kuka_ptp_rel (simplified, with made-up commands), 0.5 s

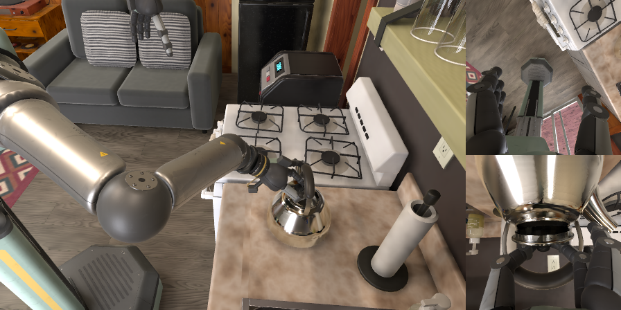R joints 44 83 -67 106 -28 -56 35, 569 -603 1007, 60 -56 -57, 67 74 -3, 12, tips 0 -17 144, 23 77 145, 0 13 145, -23 77 145. L joints 145 -6 -121 86 -55 57 -85, 480 -76 1278, 0 0 -100, 0 -100 0, 126, tips 0 76 145, 23 -74 147, 0 -74 147, -23 -74 147. Torso joints 828. Camera 51 -863 1640, 50 53 -68, 73 -68 0

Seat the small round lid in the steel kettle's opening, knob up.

R: PTP_REL {A1 -0.04, A2 0.33, A3 -0.03, A4 0.12, A5 0.33, A6 0.67, A7 -0.49}
R: GRIP(0.4)
L: PTP_REL {A1 0.02, A2 0.08, A3 0.05, A4 0.12, A5 0.00, A6 -0.05, A7 0.04}
